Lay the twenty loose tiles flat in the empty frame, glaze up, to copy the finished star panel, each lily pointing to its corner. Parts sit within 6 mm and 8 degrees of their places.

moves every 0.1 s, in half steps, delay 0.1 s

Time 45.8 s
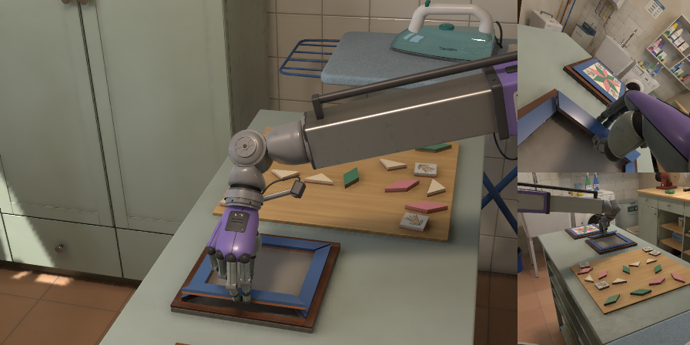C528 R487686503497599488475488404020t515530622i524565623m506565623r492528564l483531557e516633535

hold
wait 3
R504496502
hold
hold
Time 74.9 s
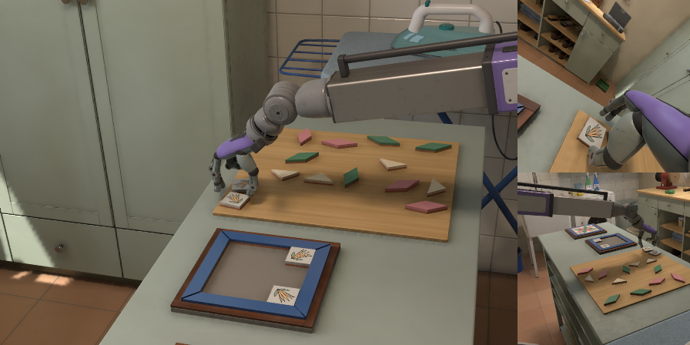C528 R481685590500600500410500544055t515513622i524583623m507582623r492532578l482532570e531630573

hold
R502506500
R502514500498500502500
R502524500
R502526500
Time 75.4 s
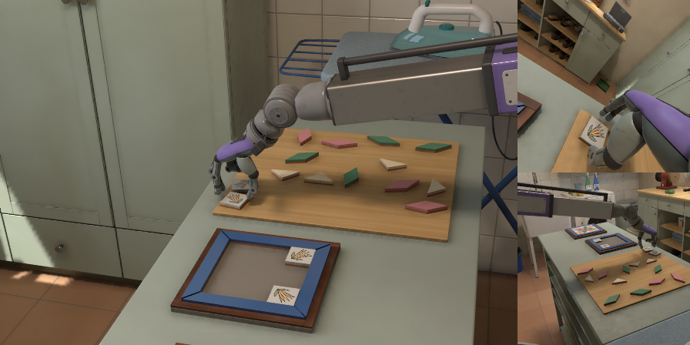C528 R481688590500600500410500544055t515513622i524583623m507582623r492532578l482532570e531632573

R502518500
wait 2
R502498500t500501500i500498500m500498500
Rt500505500i500494500m500494500
Rt500508500i500491500
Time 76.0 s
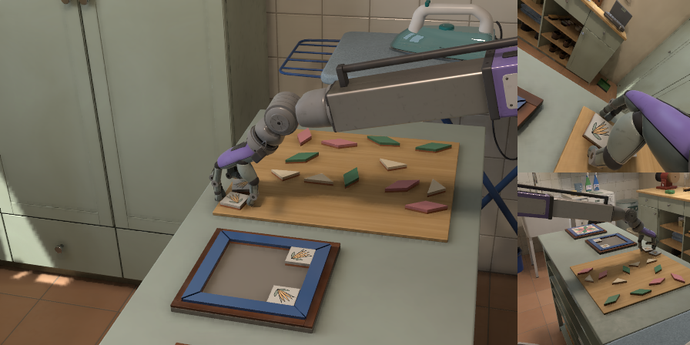C528 R481691590500600499410500544054t515513622i524582623m507582623r492532578l482532570e531634573

Rt500510500i500495500m500494500
Ri500495500m500494500
Rt501500500i500498500m500498500
Rt501504499i499496500m500496499r500499496l501499497
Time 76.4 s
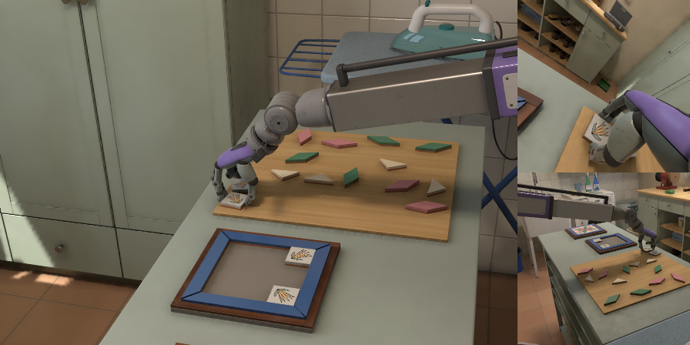C528 R481691590500600499410500544044t515517622i524575623m507576623r492531576l482532569e531634573

Rt501506498i499496499l501499496
Rt501510498i499493499m500493498r500499496l502499496
Rr500499496l502499496
R502490500r500499496l502500496
R502478500m499495499r500499496l501499496
R503468494r500499496l501499496
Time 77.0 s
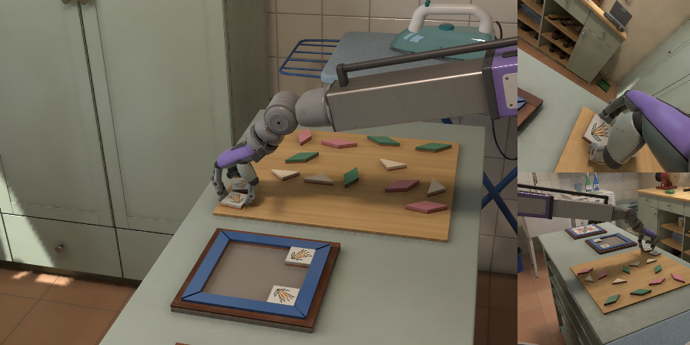C528 R481690590500600499410500544043t515517622i523574623m507575623r492530572l484531563e531633573

R504464480502498502500i500495500r500499496l500499496
R505464458502496504500r500499496
R505468434503494506500t500510498m500495499r500499496
R508476412503492508500r500500496l501501499
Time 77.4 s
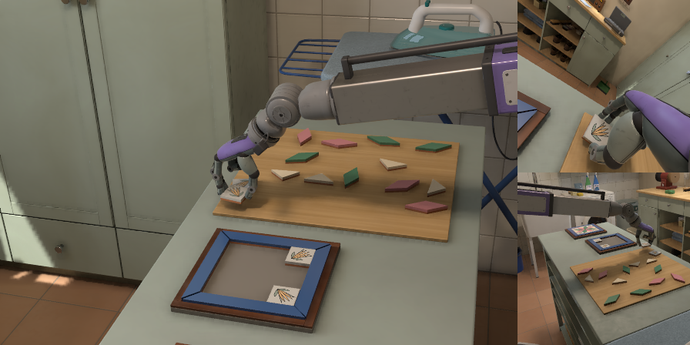C528 R481683583497600501409497542043t515517622i524575623m506575623r492529567l483530559e533628567

R510488396503488508500
R511496388503488510500
R511498386503488510500r499500497l500501499
R510502394503488510500
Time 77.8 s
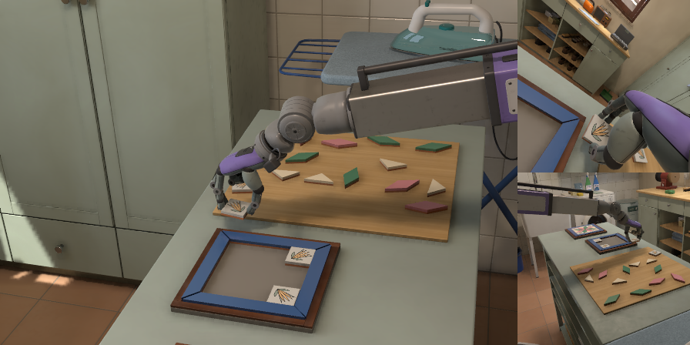C528 R483682562491600503407490535043t514517622i524575623m506575623r492529565l483531557e539629549

R509512404503488508500
R507518422501492508500
R506516444499494506500
R504508468
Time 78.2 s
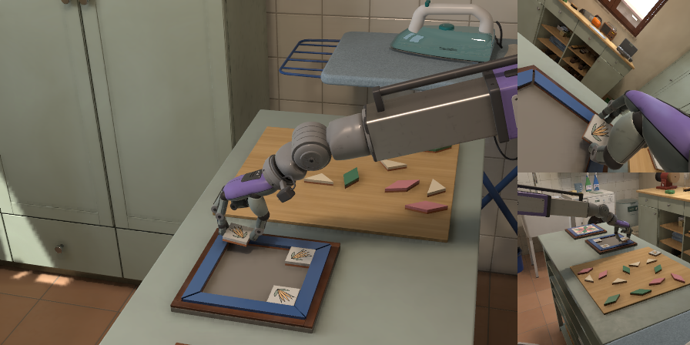C528 R484685546485599504405485529043t514517622i524575623m506575623r492529564l483531556e543633537

hold
hold
hold
hold
hold
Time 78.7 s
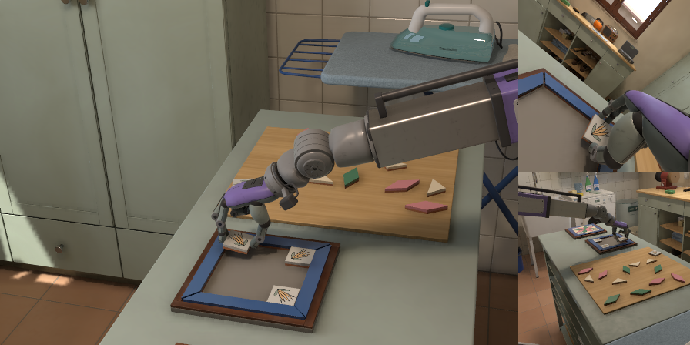C528 R484686544485599503405485528043t514517622i524575623m506575623r492529564l483531556e543633536

hold
R504498502
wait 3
R502500500502500502500
R500504500502502502500
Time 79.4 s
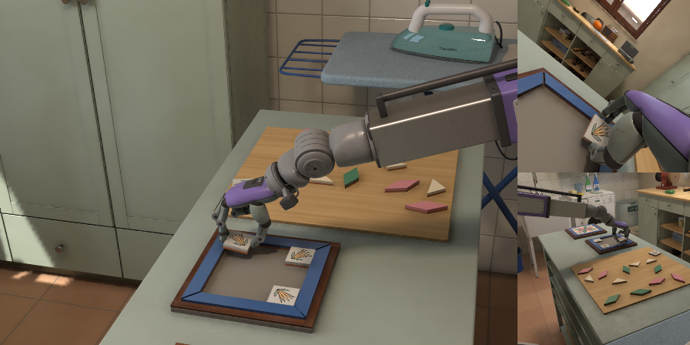C528 R484686544485599504405484528043t514517622i524575623m506575623r492529564l483531556e543634536

R502512500
R502518502
R502514504
R501504506
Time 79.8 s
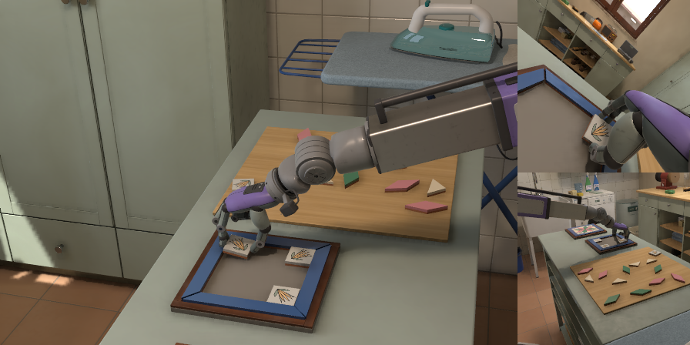C528 R484689544484599504406484529043t514517622i524575623m506575623r492529564l483531556e543637535

hold
Rt500507499i500496499m500496499r500500499
R502496502t500502500i500499500m500499500
Rt500499500i500501500m500501500r499500500
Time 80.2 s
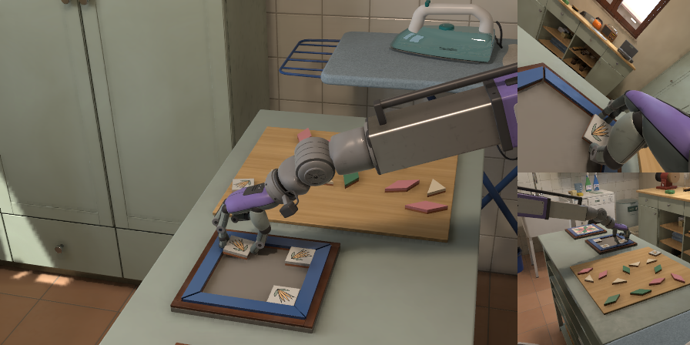C528 R484689545484599504406484529043t514516622i524575623m506575623r492529564l483531556e543637536

R502496502r499500500
Rt500499500i500501500m500501500r500500499
Ri500501500m500501500r500500499
Rt500497500i500503500m500503500
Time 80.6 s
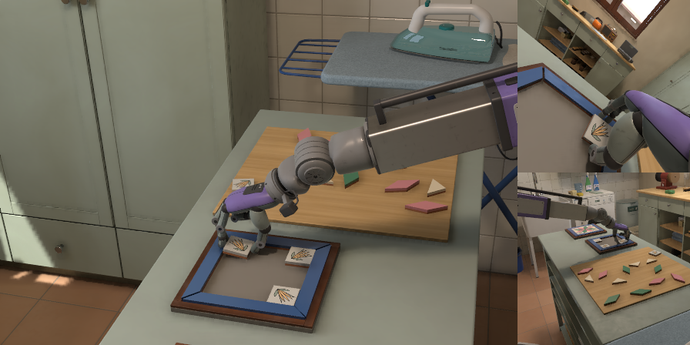C528 R484689545484599504406484529046t514515622i524576623m506576623r492529564l483531556e543636536

Rt500497500i500506500m500505500r500500503l500500502
Rt500499500r500501506l500500508
Rl500500510
Ri500501500l500500506
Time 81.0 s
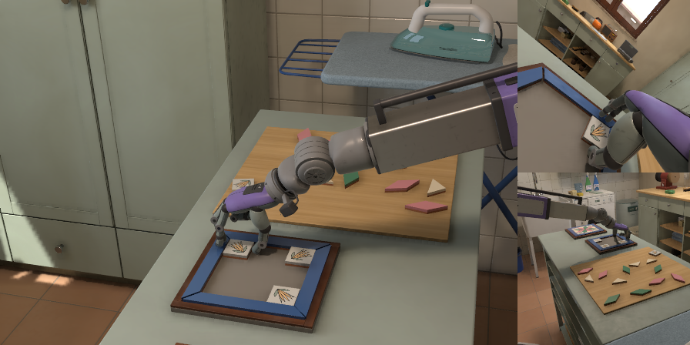C528 R484689545484599504406484529053t514513622i524582623m506581623r492530570l482531562e543636536

Rt501501500r500501503l500500505
R500498502r500501503l500500504
R494498503l500500504
R489498505r499501503l500501502
Rr499501503l501501502
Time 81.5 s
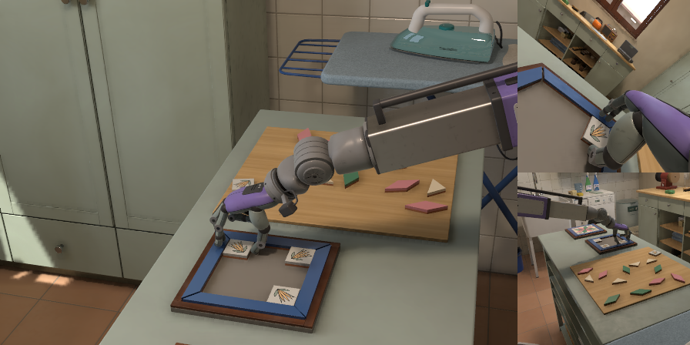C528 R483689545484599504406484529053t515513622i524582623m506581623r492531575l482531568e542637536

R502496502l501501502
R506496501t500502500r500500502l500501502
R508488499l500501502
R506476499
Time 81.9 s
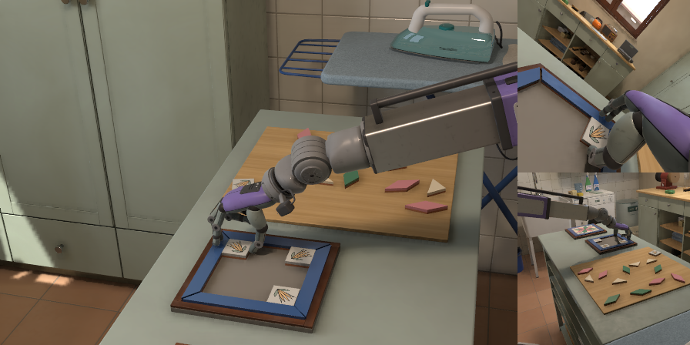C528 R483689545484599504406484529053t515513622i524582623m506581623r491532578l482532570e542636536

R503466506
R502464522500496500500
R503470547498494498500t500498500i500501500m500502500
R504480573498490496500
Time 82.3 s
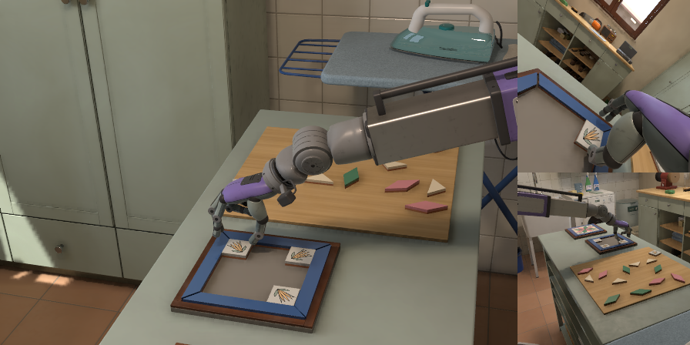C528 R483683547484599504405484527052t515514622i524582623m506581623r491532579l482532570e542631540

R505490595499488492500
R506496609499486492500
R507496620497484492500
R506496621499484492500
